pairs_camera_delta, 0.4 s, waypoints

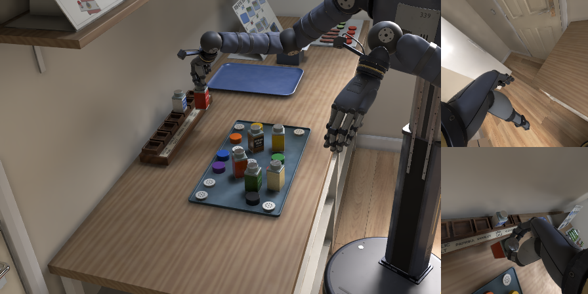R -74 -230 1871, 7 84 54, -41 -47 78, 28, tips 15 26 124, 23 69 125, 6 69 125, -10 42 56, -22 42 51. L 281 -32 1149, 7 84 54, 71 -42 56, 96, tips 15 12 123, 21 -106 124, 4 -106 125, -13 -107 122, -28 -104 102. Base. Camera 1882, -7 -84 -54

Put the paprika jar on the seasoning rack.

R: position x=-104 y=+39 z=-4 rotation rx=+0.2 ry=+2.0 rz=+1.8 grip=-14 thumb thumb_x=+1 thumb_y=+14 thumb_z=-3 index index_x=-1 index_y=-8 index_z=-2 middle middle_x=+1 middle_y=-7 middle_z=-2 ring ring_x=-1 ring_y=+0 ring_z=+1 little little_x=+0 little_y=+0 little_z=+0 | L: position x=+0 y=+0 z=+0 rotation rx=+0.1 ry=+0.0 rz=+0.0 | base forward=+0 left=+0 turn_left=+0.0
